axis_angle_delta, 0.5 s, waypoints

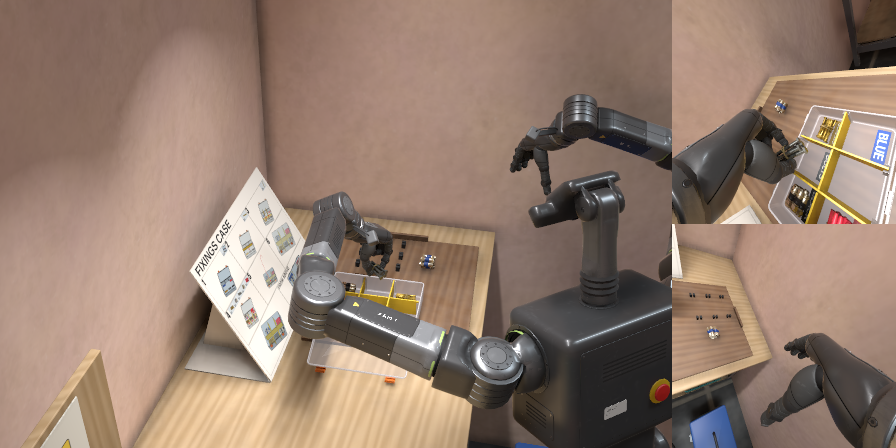R 501 -181 275, 0 0 -100, 100 0 0, 96, tips 15 -12 123, 21 106 124, 4 106 125, -13 107 122, -28 104 102. L 580 169 91, 1 -4 -100, -22 97 -4, 12, tips 15 -28 124, 15 -65 125, 7 -45 62, -10 -42 56, -22 -42 51. Camera -765 920 1221, 75 -36 -55, -44 -90 -1

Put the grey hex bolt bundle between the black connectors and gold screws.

right position: 0.0 0.0 0.0
left position: -1.9 0.6 -0.4; rotation: 0.01 0.03 -1.00 6.7; gripper: 0.0; thumb: 0.1 -1.0 -0.2; index: 0.2 0.9 -0.3; middle: 0.0 0.0 0.0; ring: 0.0 0.0 0.0; little: 0.0 0.0 0.0
